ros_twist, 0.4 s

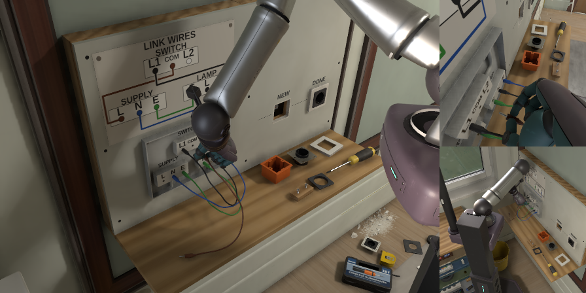R 531 -139 189, 52 -20 -83, -68 -69 -26, 0, tips 19 36 106, 19 55 108, 6 45 62, -10 43 55, -22 42 50. Base. Camera 381 665 802, 11 -81 -57, -99 -14 0

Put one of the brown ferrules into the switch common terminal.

twist: {linear: {x: 0.023, y: -0.022, z: -0.007}, angular: {x: 0.04, y: 0.05, z: 0.04}}
gripper: {position: 0.000}
thumb: {thumb_x: 0.000, thumb_y: 0.000, thumb_z: 0.000}
index: {index_x: 0.000, index_y: 0.000, index_z: 0.000}
middle: {middle_x: 0.000, middle_y: 0.000, middle_z: 0.000}
ring: {ring_x: 0.000, ring_y: 0.000, ring_z: 0.000}
little: {little_x: 0.000, little_y: 0.000, little_z: 0.000}
cmd_vel: {linear: {x: 0.000, y: 0.000}, angular: {z: 0.000}}
